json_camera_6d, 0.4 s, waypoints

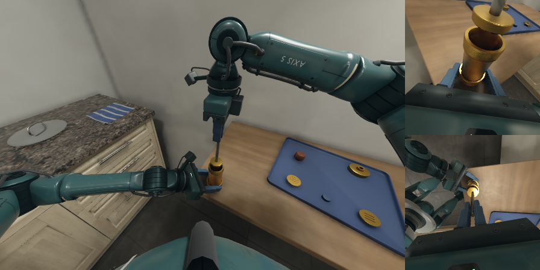R 42 1 363, -1 78 62, 37 -58 73, 9. L 40 164 488, 81 20 56, 36 59 -72, 57. Base. Camera 453, 0 -78 -63
{"right": {"position": [0.042, 0.001, 0.363], "rotation": [-0.929, -0.238, 0.283, 0.370, -0.576, 0.729], "gripper": 0.009}, "left": {"position": [0.040, 0.164, 0.488], "rotation": [0.470, -0.785, -0.404, 0.359, 0.588, -0.725], "gripper": 0.057}, "base": [0.000, 0.000, 0.000]}

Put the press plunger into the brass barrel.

{"right": {"position": [0.044, 0.038, 0.389], "rotation": [-0.928, -0.239, 0.286, 0.373, -0.575, 0.728], "gripper": 0.000}, "left": {"position": [0.040, 0.164, 0.487], "rotation": [0.468, -0.787, -0.402, 0.360, 0.586, -0.726], "gripper": 0.047}, "base": [0.000, 0.000, 0.000]}
